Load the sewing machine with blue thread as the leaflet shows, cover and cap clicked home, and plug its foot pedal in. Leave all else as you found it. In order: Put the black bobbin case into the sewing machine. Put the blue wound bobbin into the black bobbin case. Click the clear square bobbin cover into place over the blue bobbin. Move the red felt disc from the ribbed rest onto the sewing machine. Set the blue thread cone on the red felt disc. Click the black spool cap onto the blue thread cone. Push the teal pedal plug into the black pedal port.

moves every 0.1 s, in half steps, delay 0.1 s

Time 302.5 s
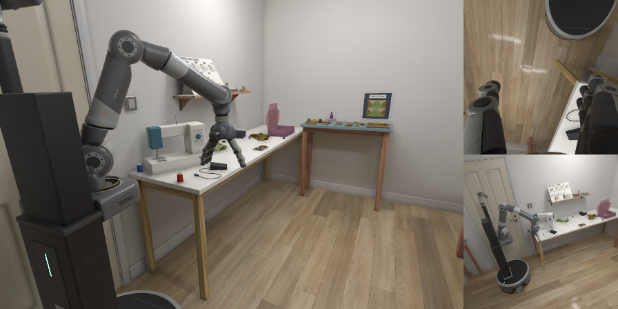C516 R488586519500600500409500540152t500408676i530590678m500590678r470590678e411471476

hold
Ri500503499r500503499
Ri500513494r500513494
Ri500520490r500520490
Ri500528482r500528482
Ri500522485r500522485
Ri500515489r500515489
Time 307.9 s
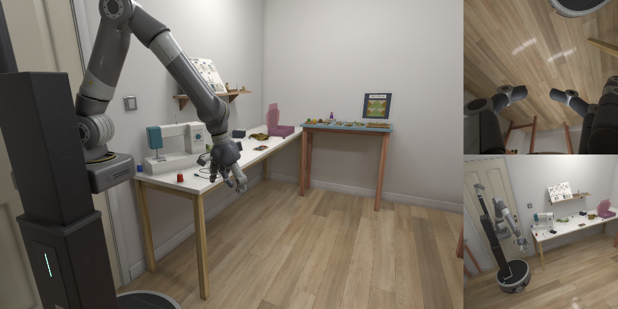C516 R499590453522598505454506589040t500464661i530621660m500527660r470621660e419449458

Rt500502499 B502500470
Rt500503499 B503500462
R500500497t500503500 B503500455
B504500448
B504500443
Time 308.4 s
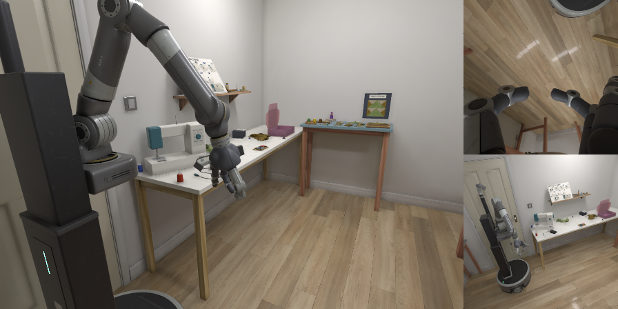C516 R499590440522598503464506593038t500467658i530623658m500528660r470623658e421449453

B504500437
B505500432
B505500428
R500500500 B505500425
B506500421
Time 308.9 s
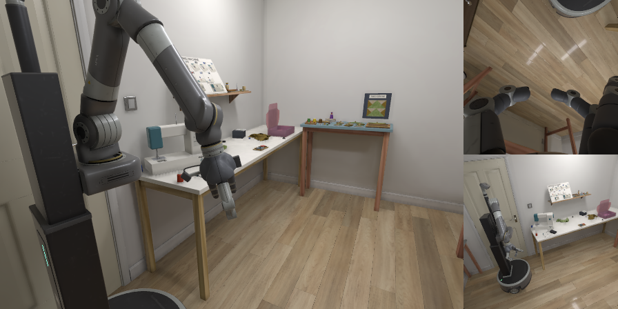C516 R494591409522598497490506599036t500469658i530623658m500528660r470623658e422449443

B506500419
R500500500 B506500418
B506500418
B506500418
B506500420
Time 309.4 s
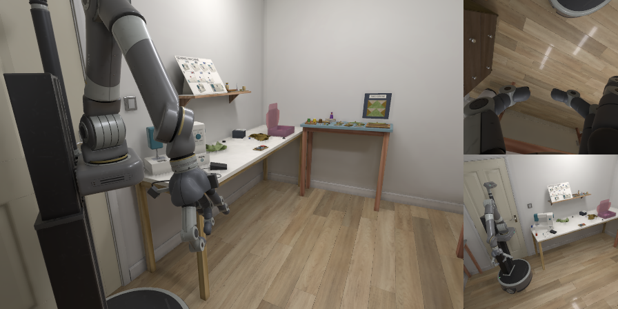C516 R478590376520598490520506598036t500469658i530623658m500528660r470623658e420449431

B506500422
B505500425
B505500428
B505500433
B505500439
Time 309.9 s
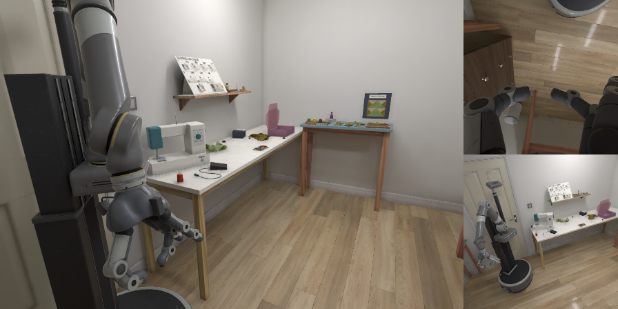C516 R454591351516598485548505588036t500469658i530623658m500528660r470623658e414449420

B504500445
B503500450
B503500457
R502500501 B503500465
B502500473
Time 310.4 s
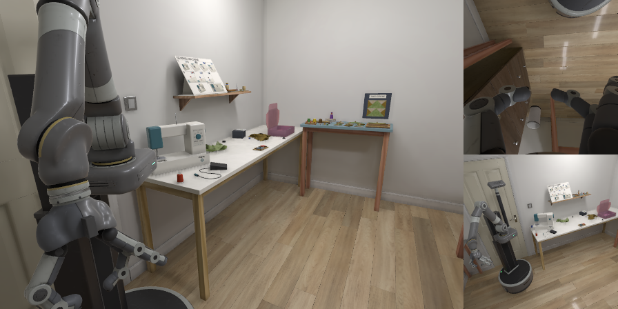C516 R433590338513598482565505576036t500469658i530623658m500528660r470623658e408449414

B502500481
B501500489
R502500501
B502500502
R500498500 B506500506
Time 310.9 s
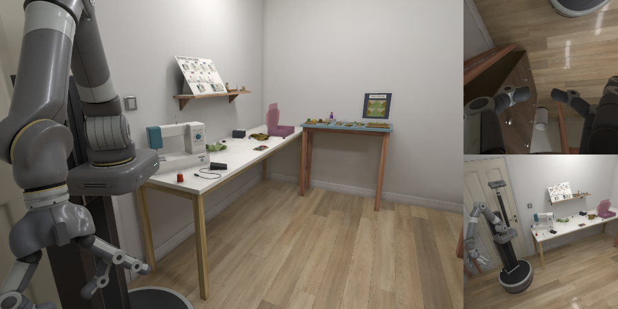C516 R427591335512598481570505572036t500469658i530623658m500528660r470623658e406449412

B510500508
R503500500 B514500510
B518500513
B521500515
B524500518
